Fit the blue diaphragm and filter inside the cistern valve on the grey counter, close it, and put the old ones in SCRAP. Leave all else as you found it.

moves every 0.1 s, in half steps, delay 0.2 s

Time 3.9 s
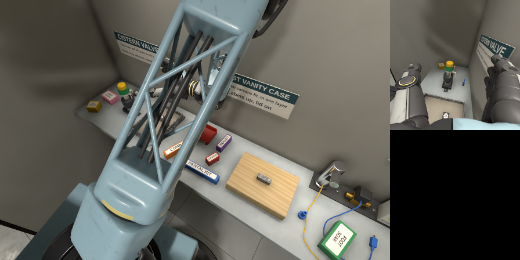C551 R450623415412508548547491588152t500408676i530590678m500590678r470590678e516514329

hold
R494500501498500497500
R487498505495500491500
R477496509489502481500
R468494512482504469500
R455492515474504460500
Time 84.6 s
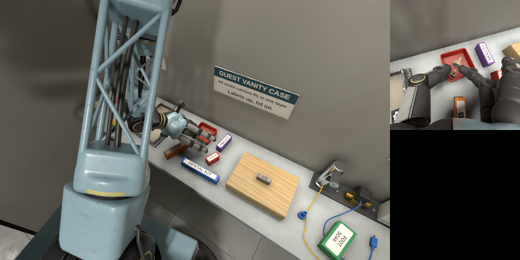C551 R492669387567567534552492415016t500479676i530613667m500518678r470612667e482514347

Ri500505496r500505495
Ri500506495r500502498
hold
Rr500501499
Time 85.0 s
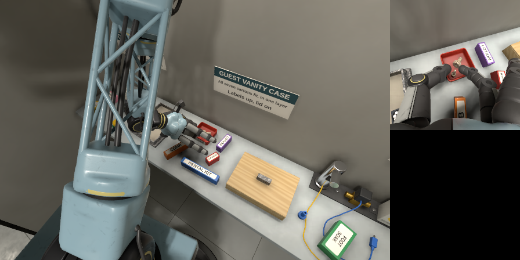C551 R492669387567567534552492415016t500479676i530620661m500518678r470623658e482514347

R500490500
R500474500i500501499
R499464498499496503500t500497500m500503500
R496466498498488504500r500501500
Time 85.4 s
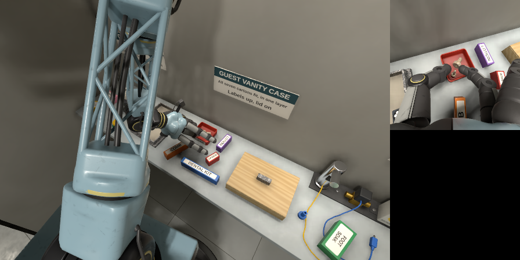C551 R492667387567567534552492415016t500479676i530624658m500518678r470624657e481513346

R494466497493474509500i500502498
R488466495485462518500
R483466491478452522500
R477470493479442519500
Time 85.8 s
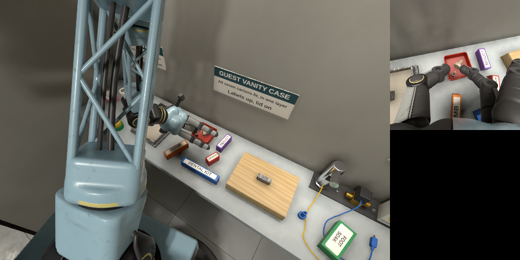C551 R490660387558571540563491423021t500477676i530623659m500521678r470625656e482504337

R470474492480438514500
R465476493482436508500
R464480494483436507500
R464484498482436506500
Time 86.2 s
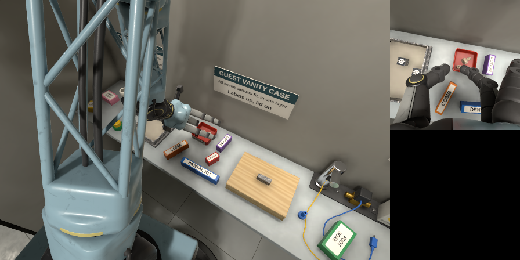C551 R484654385531583546590491457022t500476676i530623659m500521678r470625657e484490316

R463486501483436503500
R461488505485436502500
R460490507488436500500
R462490511492438498500
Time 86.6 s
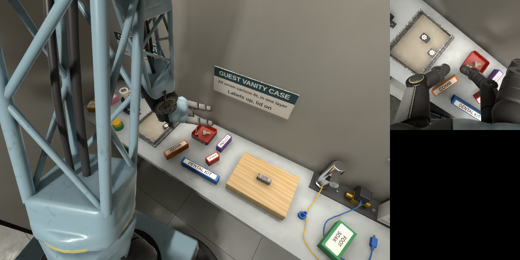C551 R475651385507590544599490505022t500476676i530623659m500521678r470625657e482485306

R462492514492438498500
R462494518494436497500
R464496521492436495500
R466496525491438493500
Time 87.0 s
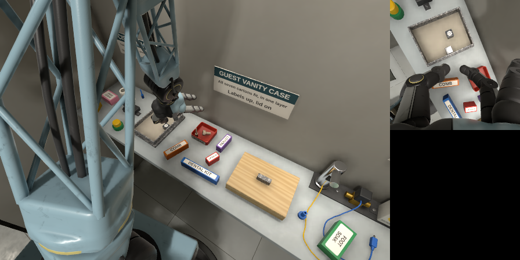C551 R466649387489592537586490551022t500476676i530623659m500521678r470625657e480484305

R463494529491440489500
R466496532492440486500
R468496533492438486500
R468496533494438485500
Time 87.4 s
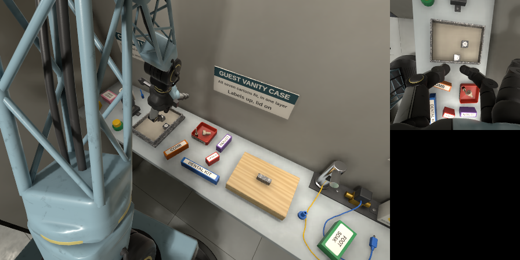C551 R458648393481595523552490585022t500476676i530623659m500521678r470625657e477486311

R468496533497440483500
R469496534499440482500
R470496536501440483500
R472498535504438484500
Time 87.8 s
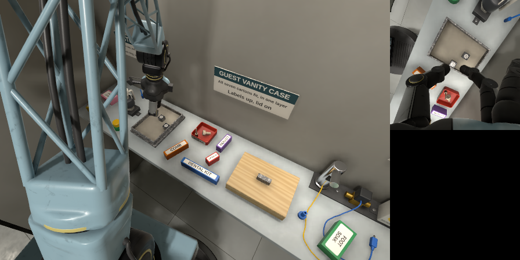C551 R451647400485598511507490599022t500476676i530623659m500521678r470625657e471489319

R472496535506438483500
R473496537507440484500
R475498536508440486500
R476498535511440487500
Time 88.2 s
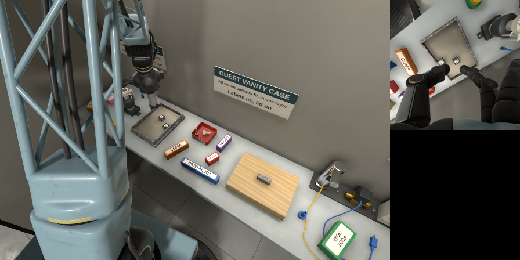C551 R445647407493599508459490591022t500476676i530623659m500521678r470625657e467492324

R478498537513442487500
R476500535513448490500
R477500539510460494500
R475498545507476496500
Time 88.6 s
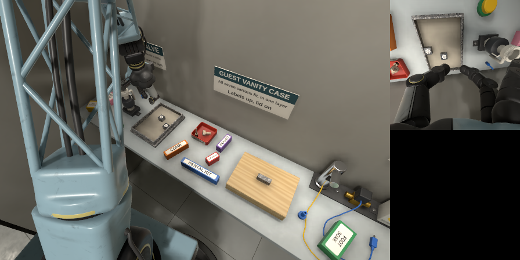C551 R440646416498599514423489563022t500476676i530623659m500521678r470625657e465494328

R470500555503488498500
R459504576
R453506593
R451510599
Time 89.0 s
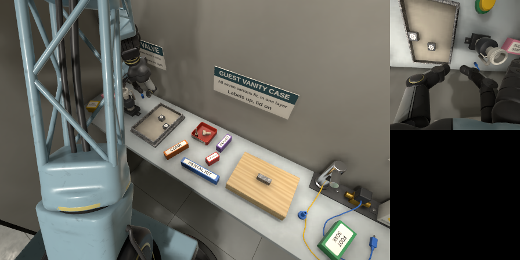C551 R433646427498598518413489548022t500476676i530623659m500521678r470625657e465498334

R454514595
R456522591
R463534578
R475546552
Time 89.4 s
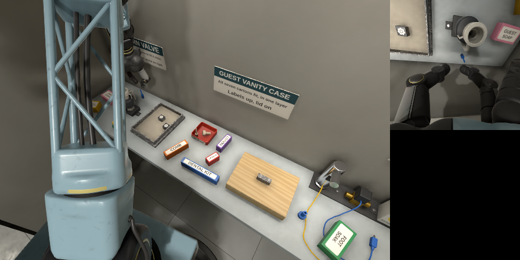C551 R423649448498599517413490549022t500476676i530623659m500521678r470625657e460510347

R488550526
R496546509
R501536502
R502518499
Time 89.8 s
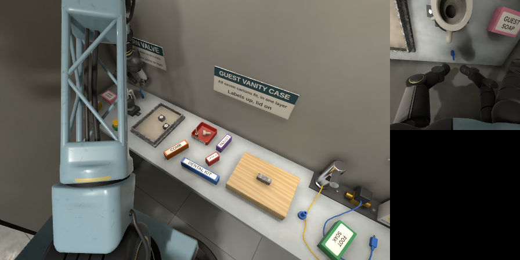C551 R418659458498599517413490549022t500476676i530623659m500521678r470625657e455523358

hold
hold
hold
R500516500t500501500i500502498m500498500
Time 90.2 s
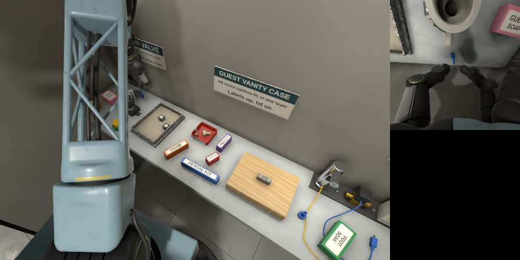C551 R418663458498598518413489549022t500476676i530623659m500521678r470625657e455525359

R500530500t500502500m500496499r500499501
R500534500t500505498i500499501m500492497r500496503
R500526500t500501500i500502498m500498500r500499500
R500516500499500503500i500503497m500502501r500501499
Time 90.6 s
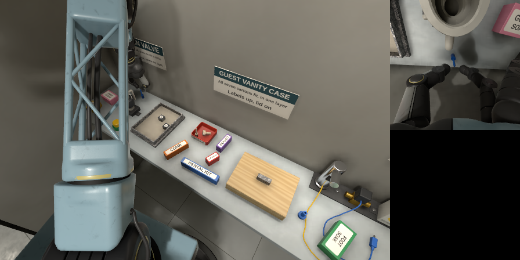C551 R418667458498598518413489549018t500477676i530622659m500519678r470625657e454527361

Rt500499501
R502498499500500500500i500504496
hold
Rt500502500i500503497m500498500
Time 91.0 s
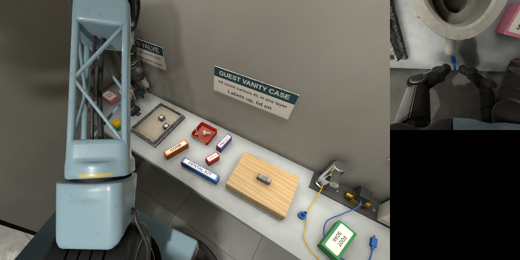C551 R418670458497598517413489549017t500478676i530622660m500519678r470625657e455529362

Rt500505500m500495500
Rt500505500
Rt500505500m500495500
Rt500505500m500495500
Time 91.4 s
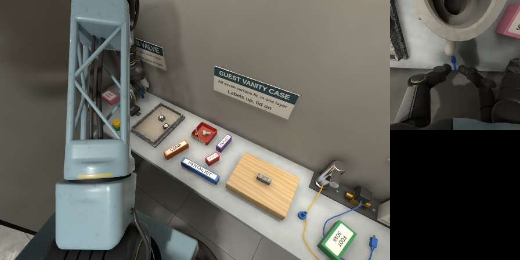C551 R418670458497598517413489549013t500480676i530621660m500516678r470625657e455529362

Rt500505500m500495500
Rt500505500m500495500
Rt500501500m500498500
Rt500503498i500503498m500494497r500498502
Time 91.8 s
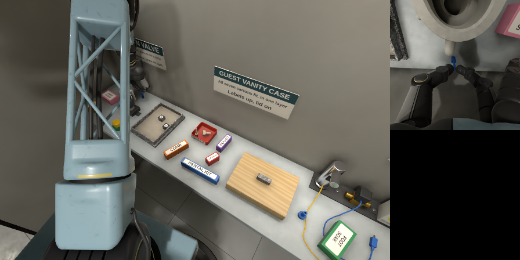C551 R418670458497598517413489549003t500486676i530621660m500512679r470625657e455529362

Rt500506497i500499501m500489494r500493506
Rt500508496i500494505m500486493
Ri500492506m500488495r500493506
Rt500508497i500491507m500488495r500492506
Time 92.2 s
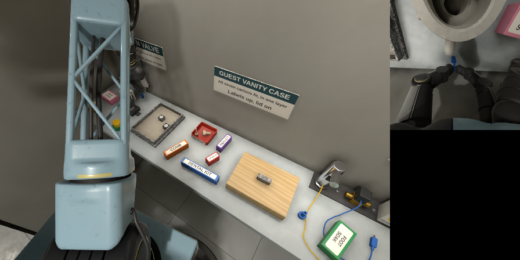C551 R418670458497598517413489549000t500486676i530621660m500510678r470621660e455529362

R500496500i500493505r500492506
R500482500i500492505r500492506
R500464500r500492505
R501438497i500494504
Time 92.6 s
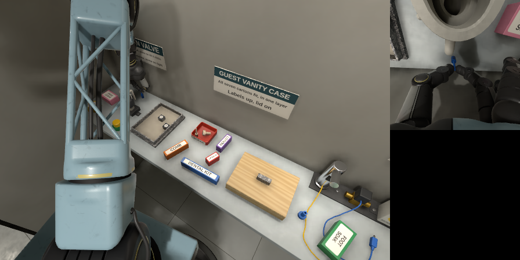C551 R418669458497598517413489549000t500487675i530611668m500510678r470612667e455529362

R499418494i500493504r500498501
R493406481500502500500r500496502
R487408466i500497501r500495502
R480412451500504500500i500498501
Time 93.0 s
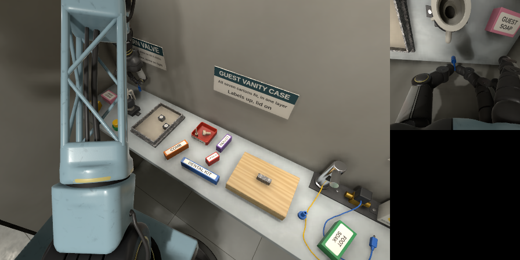C551 R418654457497598518413489549000t500487675i530603673m500510678r470606671e456522357

R476422440500506500500i500497501r500495502
R471430431497506499500i500496502r500494503
R470442430497506499500
R474464441i500497501
